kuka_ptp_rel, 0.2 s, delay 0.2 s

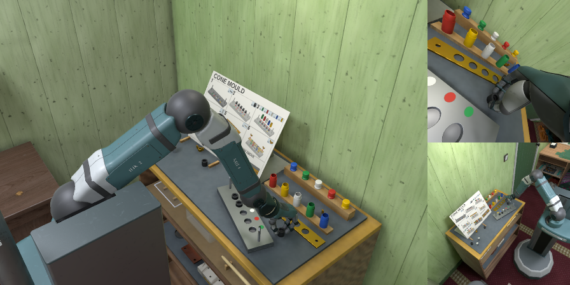R joints 107 49 108 -14 0, -95 -546 898, 0 0 -100, -30 -95 0, 18, tips 15 30 125, 24 63 125, 6 61 126. Torso joints 740. Base. Camera -685 149 1918, 64 -47 -60, -60 -80 -1

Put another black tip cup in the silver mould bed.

PTP_REL {A1 -0.32, A2 -3.11, A3 2.28, A4 0.81, A5 0.25}
GRIP(1.2)
SET_thumb({thumb_x 0.9, thumb_y 10.7, thumb_z -2.7})
SET_index({index_x -0.8, index_y 0.2, index_z -0.8})
SET_middle({middle_x 0.0, middle_y -6.1, middle_z -1.4})
